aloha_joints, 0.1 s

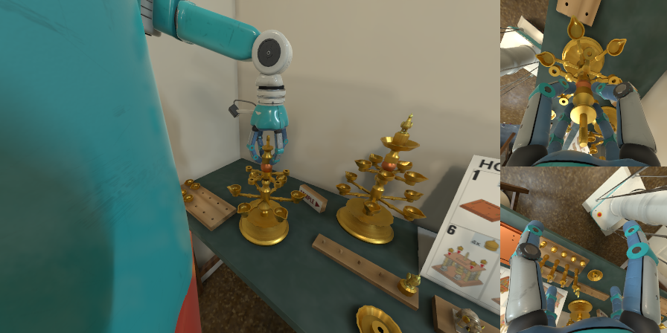R joints 64 47 -70 137 75 -94 6, 276 -150 251, 0 0 -100, -8 100 0, 126, tips 0 -73 123, 72 0 123, 0 72 123, -72 0 123. L joints 56 89 -71 124 85 -72 -46, 350 388 243, 0 0 -100, 8 100 0, 33, tips 0 23 123, 23 0 123, 0 -23 123, -23 0 123. Torso joints 558. Base. Head 60 28. Camera 121 79 420, 44 76 -47, 87 -50 0
[0.983, 1.550, -1.236, 2.156, 1.486, -1.250, -0.799, 0.26, 0.000, 0.023, 0.123, 0.023, 0.000, 0.123, 0.000, -0.023, 0.123, -0.023, 0.000, 0.123, 1.115, 0.816, -1.216, 2.390, 1.309, -1.641, 0.098, 1.00, 0.000, -0.073, 0.123, 0.072, 0.000, 0.123, 0.000, 0.072, 0.123, -0.072, 0.000, 0.123, 0.558, 0.000, 0.000, 0.000, 1.048, 0.492]

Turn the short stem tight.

[0.966, 1.552, -1.215, 2.157, 1.487, -1.255, -0.324, 0.26, 0.000, 0.023, 0.123, 0.022, 0.000, 0.123, 0.000, -0.022, 0.123, -0.023, 0.000, 0.123, 1.116, 0.816, -1.215, 2.390, 1.311, -1.642, 0.099, 1.00, 0.000, -0.073, 0.123, 0.072, 0.000, 0.123, 0.000, 0.072, 0.123, -0.072, 0.000, 0.123, 0.558, 0.000, 0.000, 0.000, 1.048, 0.493]
